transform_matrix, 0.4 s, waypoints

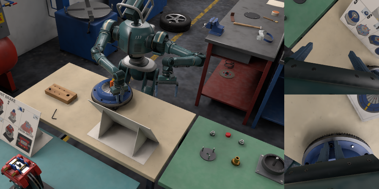R 509 102 84, -1 0 -100, 80 -60 -1, 17. L 475 414 220, 39 17 -91, 40 -92 0, 110. Base. Camera 1748 732 1277, -72 -27 -63, -39 92 5
right matrix: 0.596 0.803 -0.009 0.509 0.803 -0.596 0.002 0.102 -0.003 -0.009 -1.000 0.084; gripper: 0.017
left matrix: 0.832 0.396 0.388 0.475 0.359 -0.918 0.167 0.414 0.422 0.000 -0.906 0.220; gripper: 0.110
base: 0.000 0.000 0.000

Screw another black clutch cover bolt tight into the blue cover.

right matrix: 0.243 0.970 0.004 0.505 0.970 -0.243 -0.003 0.104 -0.002 0.004 -1.000 0.086; gripper: 0.015
left matrix: 0.833 0.396 0.386 0.477 0.359 -0.918 0.166 0.414 0.420 0.000 -0.908 0.218
base: 0.001 0.000 0.000
